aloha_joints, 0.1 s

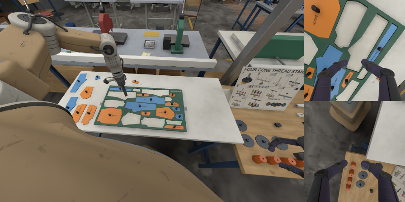R joints 118 55 -122 121 -75 9 119, 328 -358 180, 0 1 -100, 84 54 0, 34, tips 0 -26 146, 0 25 146. L joints 94 54 -115 96 -67 0 5, 375 398 73, 0 -1 -100, 60 80 0, 34, tips 0 26 146, 0 -25 147. Torso joints 565. Base. Head 28 56. Camera 81 33 603, 49 26 -83, 47 -88 0
[1.636, 0.940, -2.012, 1.671, -1.164, -0.006, 0.082, 0.27, 0.000, 0.026, 0.146, 0.000, -0.025, 0.147, 2.066, 0.967, -2.123, 2.104, -1.307, 0.161, 2.085, 0.27, 0.000, -0.026, 0.146, 0.000, 0.025, 0.146, 0.565, 0.000, 0.000, 0.000, 0.488, 0.978]

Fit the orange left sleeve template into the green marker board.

[1.655, 1.094, -2.038, 1.636, -1.168, 0.006, -0.104, 0.27, 0.000, 0.026, 0.146, 0.000, -0.025, 0.146, 2.066, 0.966, -2.123, 2.103, -1.307, 0.161, 2.085, 0.27, 0.000, -0.026, 0.145, 0.000, 0.026, 0.146, 0.565, 0.000, 0.000, 0.000, 0.487, 0.978]
